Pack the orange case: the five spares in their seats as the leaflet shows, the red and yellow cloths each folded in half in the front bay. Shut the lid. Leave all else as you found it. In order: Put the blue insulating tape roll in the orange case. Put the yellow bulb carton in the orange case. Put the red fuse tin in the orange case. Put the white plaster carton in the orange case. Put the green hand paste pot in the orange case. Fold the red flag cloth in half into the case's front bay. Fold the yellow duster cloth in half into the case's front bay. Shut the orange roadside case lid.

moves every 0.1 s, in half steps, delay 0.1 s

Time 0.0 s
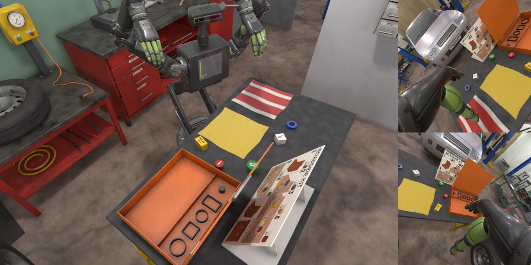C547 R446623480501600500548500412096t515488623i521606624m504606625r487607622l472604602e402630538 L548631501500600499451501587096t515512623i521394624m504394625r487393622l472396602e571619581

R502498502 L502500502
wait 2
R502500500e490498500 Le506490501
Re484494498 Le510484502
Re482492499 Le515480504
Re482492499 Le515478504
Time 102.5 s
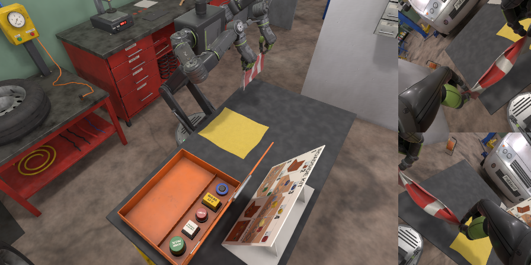C547 R552676530484598508588518455000t516538624i517554624m506545563r490543556l478542551e488644482 L583676571489599513433483573000t516463623i517447623m506455563r490457556l478458551e599608653

L498498500
hold
hold
hold
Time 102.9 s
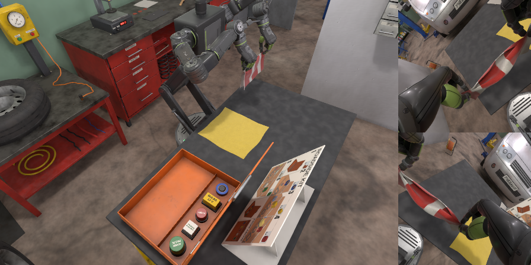C547 R552676530484598508588518455000t516538624i517554624m506545563r490543556l478542551e488644482 L583676571489599513433483573000t516463623i517447623m506455563r490457556l478458551e599608653

hold
hold
B500496500
B500491500
B500486500
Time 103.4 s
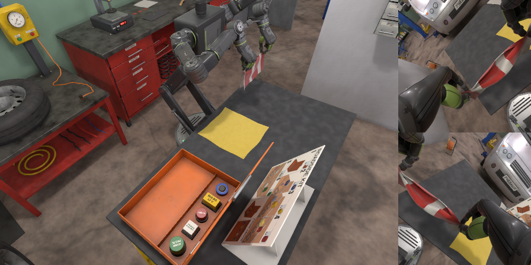C547 R552676530484598508588518455000t516538624i517554624m506545563r490543556l478542551e487644481 L582676571489599512433483573000t516463623i517447623m506455563r490457556l478458551e599608653

B500481500
B500476500
B501471500
B501467500
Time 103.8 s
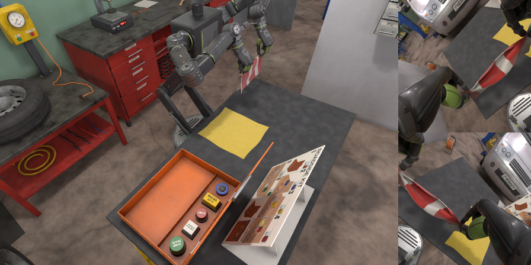C547 R546676523484598508588518455000t516538624i517554624m506545563r490543556l478542551e482644475 L577676563489599512433483573000t516463623i517447623m506455563r490457556l478458551e594608646

R498498500 B500462501
B500458501
B501454500
B501450500
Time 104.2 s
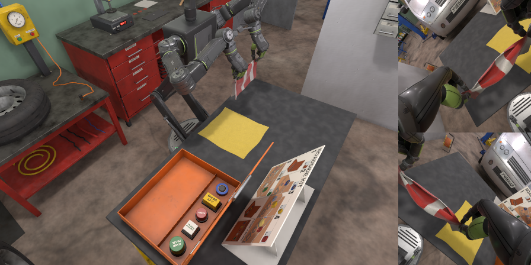C547 R536675509484598508588518455000t516538624i517554624m506545563r490543556l478542551e474644463 L567676550489599512433483573000t516463623i517447623m506455563r490457556l478458551e585608634

B500447501
B500443501
B501441500
B501438500
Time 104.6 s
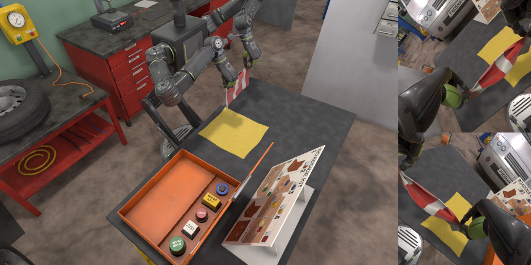C547 R523676491484598508588518455000t516538624i517554624m506545563r490543556l478542551e460644444 L553676531489599512433483572000t516463623i517447623m506455563r490457556l478458551e571608616

R498498498 B500436500
B500433501
B501432501
B501432501
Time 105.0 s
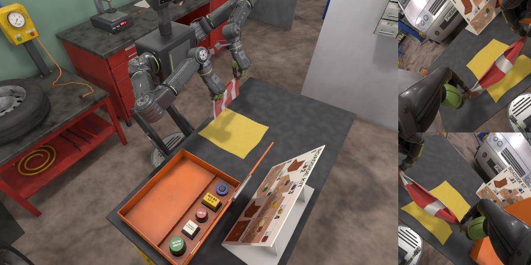C547 R506675468484598508588518456000t516538624i517554624m506545563r490543556l478542551e444644422 L537676509489599512433483572000t516463623i517447623m506455563r490457556l478458551e555608594

B501430500
B501430500
L498498500 B501430501
B501430501
